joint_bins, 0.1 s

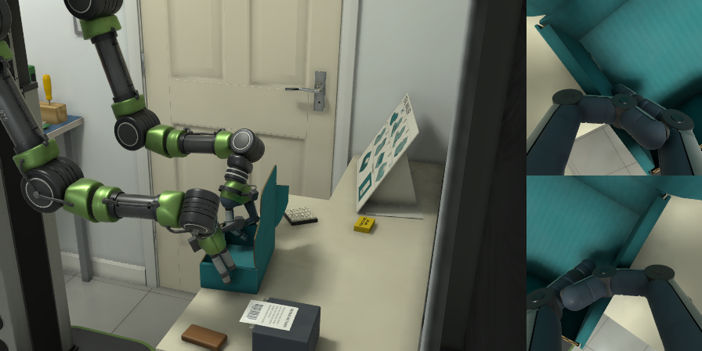R joints -1 17 78 44 -105 49, 587 -109 822, 29 24 -93, 66 -75 1, 5, tips 0 -28 149, 12 -22 95, -12 11 145. L joints -6 11 86 39 -99 61, 560 91 815, 30 -11 -95, -55 -83 -8, 0, tips 0 5 143, 12 18 86, -12 -13 146. Torso joints 645. Base. Camera 1027 -1195 1563, -29 88 -39, 95 32 1

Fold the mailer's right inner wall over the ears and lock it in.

128 128 125 128 130 126 7 128 128 128 128 126 127 128 128 128 128 128 128 128 128 128 0 128 128 128 128 128 128 128 128 128 128 128 128 128
